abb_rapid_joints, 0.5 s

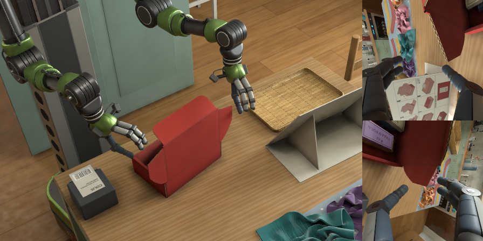R joints -1 4 105 5 -98 -23, 590 -154 231, 71 34 -61, 55 26 79, 59, tips 0 -39 146, 12 37 147, -12 37 147. L joints 4 22 80 3 -98 -28, 690 208 217, 65 -30 -70, -63 30 -72, 80, tips 0 49 145, 12 -48 146, -12 -48 146. Torso joints 792. Base. Camera 1490 -700 1293, -57 46 -68, 68 73 -7
T_ROB_R: MoveAbsJ [-1.2,3.9,105.0,5.2,-98.1,-22.9], vmax, fine, tool0;
T_ROB_R: g_MoveTo 59.0;
T_ROB_R: Set_thumb [0.0,-38.8,145.9];
T_ROB_R: Set_index [11.5,37.4,146.7];
T_ROB_R: Set_middle [-11.5,37.3,146.7];
T_ROB_L: MoveAbsJ [3.7,22.4,79.7,2.8,-97.5,-28.3], vmax, fine, tool0;
T_ROB_L: g_MoveTo 79.8;
T_ROB_L: Set_thumb [0.0,49.2,145.2];
T_ROB_L: Set_index [11.5,-47.8,146.4];
T_ROB_L: Set_middle [-11.5,-47.5,146.2];
Set_torso [792.1];
Set_base [0.0,0.0,0.0];

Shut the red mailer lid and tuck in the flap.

T_ROB_R: MoveAbsJ [-0.6,21.3,81.3,2.8,-97.2,-24.0], vmax, fine, tool0;
T_ROB_R: g_MoveTo 79.7;
T_ROB_R: Set_thumb [0.0,-49.2,146.0];
T_ROB_R: Set_index [11.5,47.9,146.7];
T_ROB_R: Set_middle [-11.5,47.7,146.8];
T_ROB_L: MoveAbsJ [3.8,22.2,80.1,2.8,-97.6,-28.3], vmax, fine, tool0;
T_ROB_L: g_MoveTo 80.0;
T_ROB_L: Set_thumb [0.0,49.5,145.2];
T_ROB_L: Set_index [11.5,-48.1,146.3];
T_ROB_L: Set_middle [-11.5,-47.9,146.2];
Set_base [0.1,0.1,0.0];
